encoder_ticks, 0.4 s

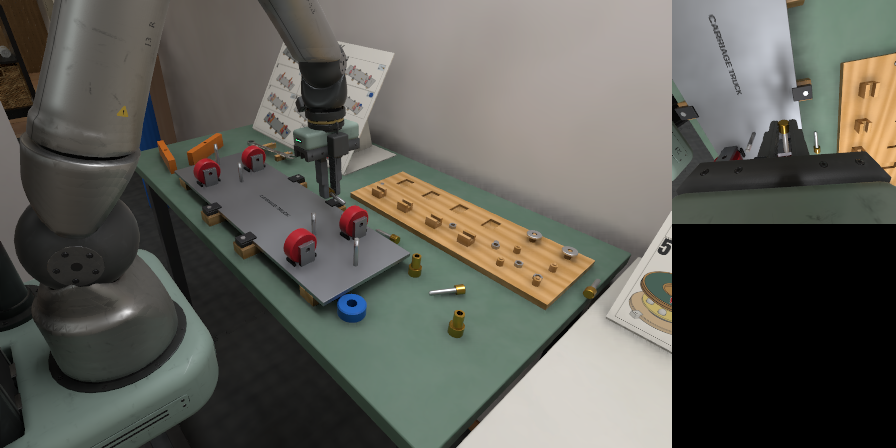R joints 15 18 32 121 -20 47 -56, 445 71 55, -1 -9 -100, 100 -7 0, 14. Torso joints 475. Base. Camera 27 -465 423, 53 65 -55, 78 -62 1
2223,2258,2416,3419,1817,2587,1409,14,475,0,0,2048

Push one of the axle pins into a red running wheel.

2218,2270,2412,3452,1782,2546,1390,8,475,0,0,2048
